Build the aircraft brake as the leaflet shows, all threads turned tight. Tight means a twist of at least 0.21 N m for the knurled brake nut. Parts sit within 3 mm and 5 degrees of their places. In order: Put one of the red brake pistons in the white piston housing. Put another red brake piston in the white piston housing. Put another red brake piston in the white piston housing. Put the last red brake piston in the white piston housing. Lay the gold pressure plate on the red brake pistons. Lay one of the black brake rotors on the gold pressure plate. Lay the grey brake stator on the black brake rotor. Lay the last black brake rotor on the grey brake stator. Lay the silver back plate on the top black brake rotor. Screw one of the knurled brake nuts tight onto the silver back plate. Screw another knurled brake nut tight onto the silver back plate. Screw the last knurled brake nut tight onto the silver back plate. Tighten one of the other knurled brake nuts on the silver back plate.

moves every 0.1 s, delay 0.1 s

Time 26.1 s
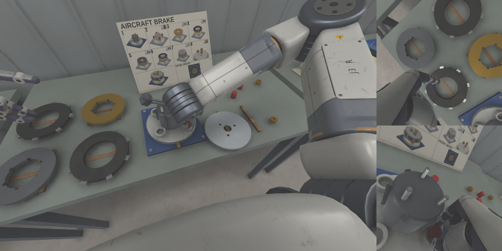C553 R500604331499600500521500598009t515530623i516563625m506545562r490543556l478541551e569529332 L410557308573564523561424520096t515512623i524395624m506394625r490460566l478461560e367524225 E483553

hold
R501502500499500499500t503529489i505469487
R501500500t501509498i501490498
R500495500t500499500i500501500
R502488502t500497500i499504500
R510478509500498498500t500495499i500505499m500500501
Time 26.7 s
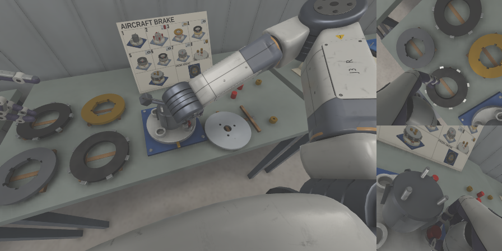C553 R501603330500600500521500598011t515528624i516564626m506545562r490543556l478541551e569529332 L410557308573564523561423520096t515512623i524395624m506394625r490460566l478461560e368524224 E483553

R520473518501496495500t500485500i500515499m500500502r500498504l501498503
R531475529501494492500t501487500i500513499m500498507r500499504l500498505
R538482536500493491500t501492501i500508500m500499508r500498507l500499504
R541491540500493491500m500499508l500500502
R543497541500493490500m500500505r500499505l501500502
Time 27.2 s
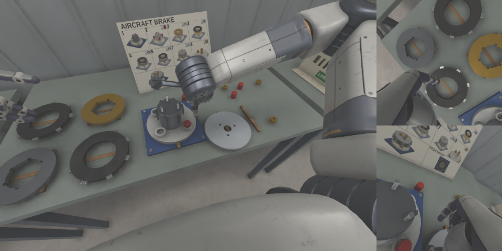C553 R511593341509600501514498599032t515514624i515579625m506543568r490541561l478539555e583524327 L410557308573564523561423520096t515512623i524395624m506394625r490460566l478461560e368524224 E483553

R543501540500492490500t500501500m500500503r500500502e534505483
R544501541500492490500m500500502r500500502
R543504540500492490500l500500502
R543508540500492490500r500500501
R542512540500492490500l500500502
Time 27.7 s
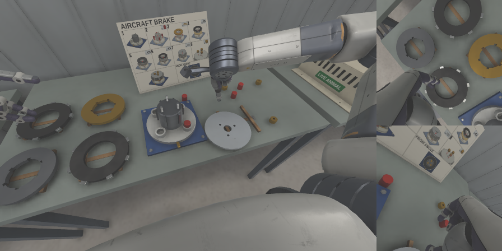C553 R533593361525597502501497600031t515515624i515578625m506543574r490540565l479539557e601527319 L410557308573564523561423520096t515512623i524395624m506394625r490460566l478461560e368524224 E483553

R541515540500493490500
R539516537499493490500e509508495
R534516532499494492500e508509496
R523515521500495495500e506512498
R512513510500498497500e506514499
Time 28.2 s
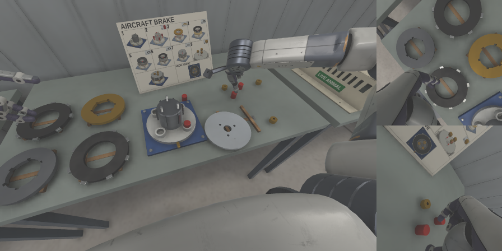C553 R552599380540592505488500599030t515515624i515578625m506543574r490540566l478539559e608532315 L410557308573564523561423520096t515512623i524395624m506394625r490460566l478461560e367524224 E483553

R504508503
hold
hold
hold
hold
R500503500t500505500i500495500
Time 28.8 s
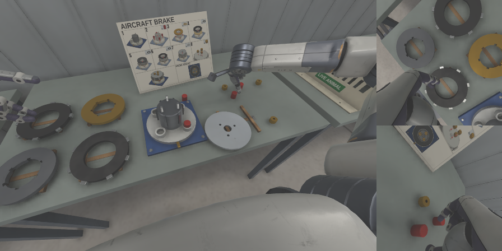C553 R556603382542591505487500599030t515515624i515578625m506543574r490540566l478539559e609536315 L410557308573564523561423520096t515512623i524395624m506394625r490460566l478461560e368524224 E483553

R499508501
R499515500
R499520500500499500500t500504500i500496500
R500519500i500496500
R500513500t499503500i499496500
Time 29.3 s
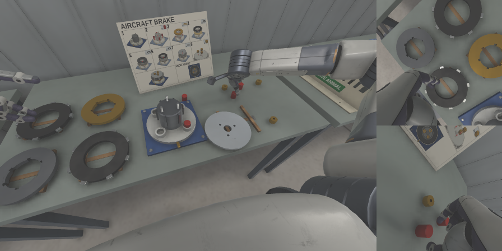C553 R555608382542591506486500599023t516520624i515573625m506543574r490540566l478539559e608538316 L410557308573564523561423520096t515512623i524395624m506394625r490460566l478461560e368524224 E483553

R500507500t499504500i499496500
Ri500496500
Rt500504500i500495500
Rt500504500i500495500
Rt500504500i500495500
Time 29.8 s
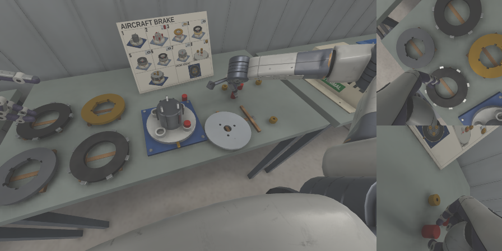C553 R555611383542591506486500599015t515525624i515567625m506543574r490540566l478539559e608539317 L410557308573564523561423520096t515512623i524395624m506394625r490460566l478461560e368524224 E483553

Rt500504500i500495500
Rt501507498i501492498
Rt502523492i504477491m500500497r500500498l501500498
Rt504537483i507465481r500500497
Rt505540480i508462478m500500497l501500497
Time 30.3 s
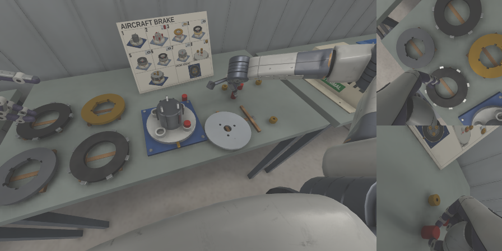C553 R555611383542591506486500599010t515528624i515563625m506543574r490540566l478539559e608539317 L410557308573564523561423520096t515512623i524395624m506394625r490460566l478461560e368524224 E483553

Rt505541480i508461478m500500497r500500497
R499497500m500500497r500500497l501500498
R497491499m500500497l500500498
R490481496m500500497r500500497l500500498
R480471492
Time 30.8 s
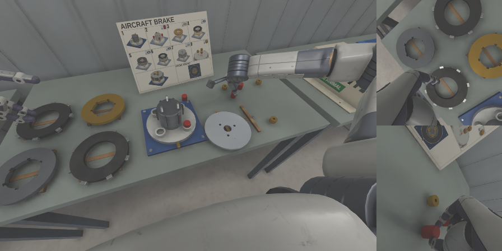C553 R555609382542591506486500599008t515529624i516563625m507544568r490540561l479540555e608539317 L410557308573564523561424520096t515512623i524395624m506394625r490460566l478461560e367524224 E483553

R471463489m500500497r500501497l500501498
R465457487e480477509
R462454485m500500497r500501498l500501498e478474509
R462453485e476474508
R461456484m500501498r500501498l500501499e473475508
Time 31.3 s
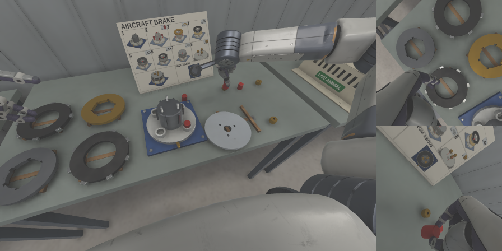C553 R540590376542591506486500599008t515529624i516563625m507544564r490541558l478541552e601530319 L410557308573564523561424520096t515512623i524395624m506394625r490460566l478461560e368524224 E483553

R458459484
R454465483
R450473481r499502499
R447483479
R444492478
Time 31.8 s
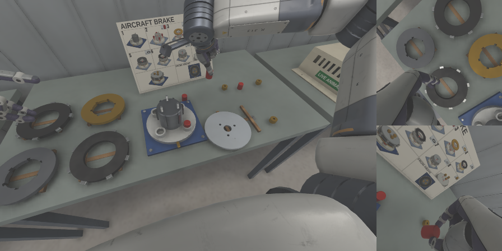C553 R518573367542591506486500599009t515529624i516563625m507545563r490543556l478542551e585519324 L410557308573564523561424520096t515512623i524395624m506394625r490460566l478461560e368524224 E483553

R443498478
R443500479
R443500478e443493504
R443500478e443494500
R443502478
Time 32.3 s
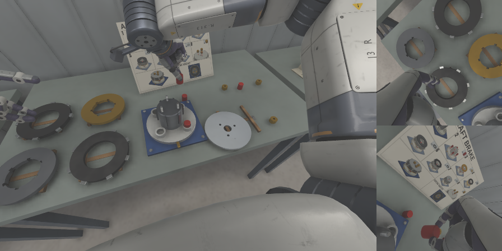C553 R490572356542590506486500599009t515529624i516563625m507545563r490543556l478542551e559514328 L410557308573564523561424520096t515512623i524395624m506394625r490460566l478461560e368524224 E483553

R444505478
R453516481
R468534487
R483548494
R494553498
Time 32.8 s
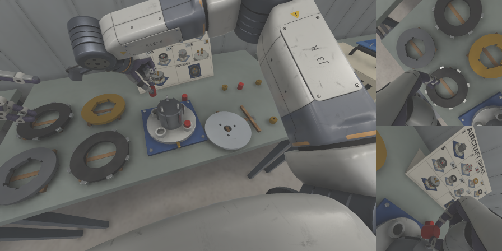C553 R468580347542590506486500599009t515529624i516563625m507545563r490543556l478542551e534517326 L410557308573564523561423520096t515512623i524395624m506394625r490460566l478461560e368524225 E483553

R499545500
R500532499
R500517499
R500507500
hold
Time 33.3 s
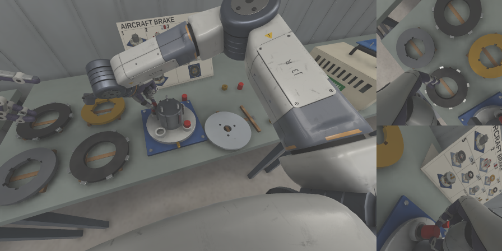C553 R467597347542591506486500599009t515529624i516563625m507545563r490543556l478542551e529526329 L410557308573564523561424520096t515512623i524395624m506394625r490460566l478461560e368524224 E483553

hold
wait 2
R501500500
R501502501
R501504501
R500505501
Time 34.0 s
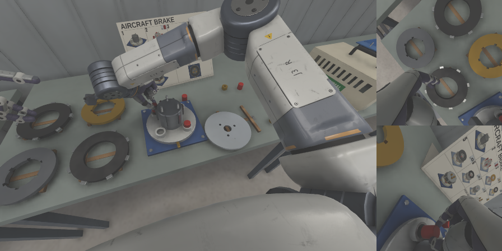C553 R467598347542591506486500599009t515529624i516563625m507545563r490543556l478542551e530527329 L410557308573564523561423520096t515512623i524395624m506394625r490460566l478461560e367524224 E483553

R500505500
R500505500
R500505500
R500506500
R500506500
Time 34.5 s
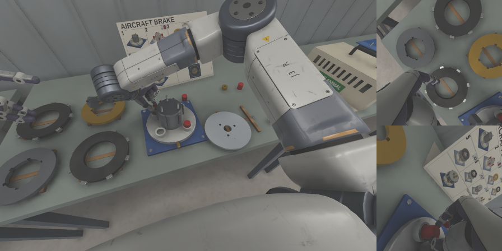C553 R468600347542591506486500599009t515529624i516563625m507545563r490543556l478542551e529528329 L410557308573564523561423520096t515512623i524395624m506394625r490460566l478461560e367524224 E483553

R500506500
R500506500
R500507500
R501508500
R501509500
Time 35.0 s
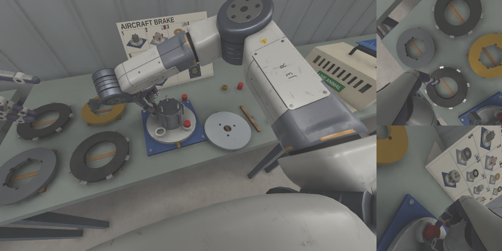C553 R467602347542591506486500599009t514530624i516563625m507545563r490543556l478542551e529529330 L410557308573564523561424520096t515512623i524395624m506394625r490460566l478461560e367524225 E483553

R501509500
R501510500t508539481
R502510500
R502510500
R502512500
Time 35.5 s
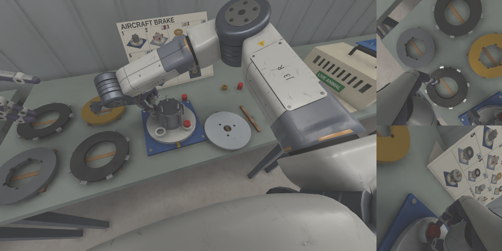C553 R467604348542591507486499599009t514530624i515563625m507545563r490543556l478542551e528531330 L410557308573564523561423520096t515512623i524395624m506394625r490460566l478461560e367524225 E483553

R502513500
R502513500t506539480
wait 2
Rt503521493i504478492
R503511501t501500500i500499500
R503505500t500498500i500502500
R503497500t500496500i500504500
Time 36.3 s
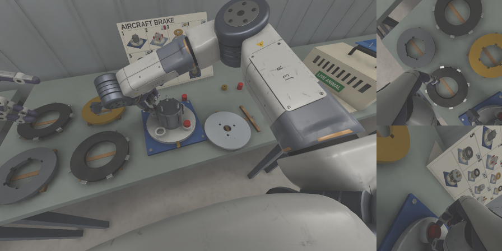C553 R467605348542591507486498599010t513529623i515563625m507545563r490543556l478542551e528531330 L410557308573564523561423520096t515512623i524395624m506394625r490460566l478461560e367524225 E483553

R502477500t501490500i500510500m500500502r500499502l500500502
R501458500t502484500i500516500m500500506r501496503l500499504
R502444500500499499500t502489501i500511500r500499505l500499503
R506442503t501495501i500505500m500500506r500499503l501498505
R520451511500499498500m500499505r500501505
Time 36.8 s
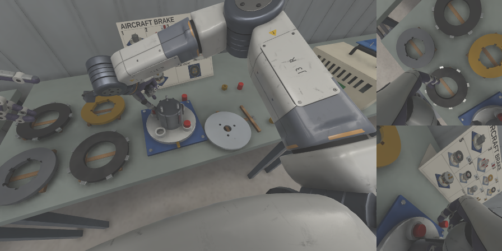C553 R468592347542590506485500599032t514515624i515579625m507544568r490540559l478541554e531523328 L410557308573564523561423520096t515512623i524395624m506394625r490460566l478461560e367524224 E483553

R534463518500498498500m500499505r500499505l500500503
R547479524501497497500r500499505l500500502
R552491526501497497500r500500502
R554499527500498497500r500500501
R553501528500498498500l501500501
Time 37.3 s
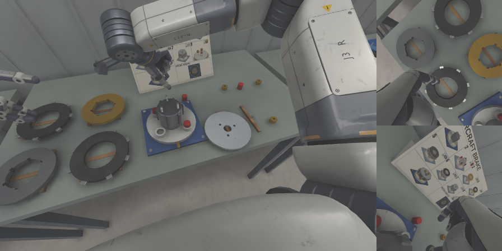C553 R485576356545589509482500598031t515515625i515579625m507543574r490540566l478540559e549515328 L410557308573564523561423520096t515512623i524395624m506394625r490460566l478461560e367524224 E483553

R554501528501498498500
R555500528501498497500
R555500528501498497500
R555501528501497497500
R554504528501497498500
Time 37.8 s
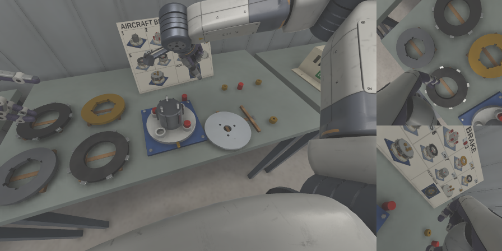C553 R511576370548587511478500598031t515515625i515579625m507543574r490540566l479540560e574517327 L410557308573564523561423520096t515512623i524395624m506394625r490460566l478461560e367524224 E483553

R553508527500498498500
R553514527500498497500
R551520526501498497500
R549526526501497498500e530517489
R547530524501498498500
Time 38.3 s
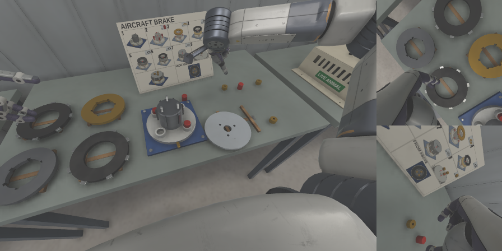C553 R537580384552585514474500597031t515515625i515579625m507544574r490540566l479540560e594524321 L410557308573564523561423520096t515512623i524395624m506394625r490460566l478461560e367524224 E483553

R546533524501498498500
R545533523501498498500
R543531522501498498500
R538528519501498498500
R526523513
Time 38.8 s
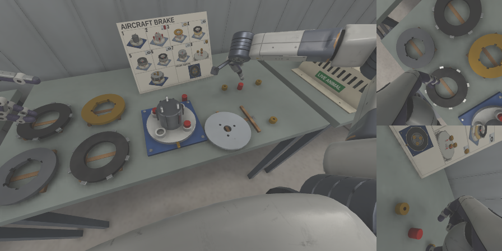C553 R559596396554583516471500596031t515515625i515579625m507544574r490540566l479540560e606533317 L410557308573564523561423520096t515512623i524395624m506394625r490460566l478461560e367524224 E483553

R514517506500499499500
R504509502
hold
hold
hold
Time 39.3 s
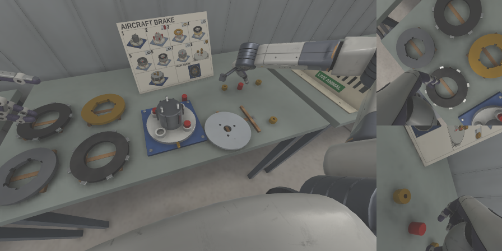C553 R567603400555582517469500595031t515515625i515579625m507544574r490540566l479540560e608537316 L410557308573564523561423520096t515512623i524395624m506394625r490460566l478461560e368524224 E483553

R500503500t500505500i500495500
R500508500
R500515500t500505500i500495500e500510502
R499520501t500505500i500495500e499513503
R500519500t500505500i500495500
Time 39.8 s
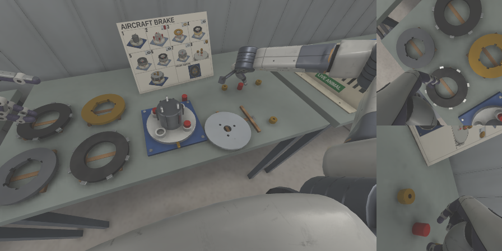C553 R567607400555582517469500595024t515520625i515573625m507543574r490540566l479540560e608538317 L410557308573564523561423520096t515512623i524395624m506394625r490460566l478461560e368524224 E483553

R500513501t500505500i500495500
R500506500t500505500i500495500
Rt500505500i500495500
Rt500505500i500495500
R500500500t500505500i500495500
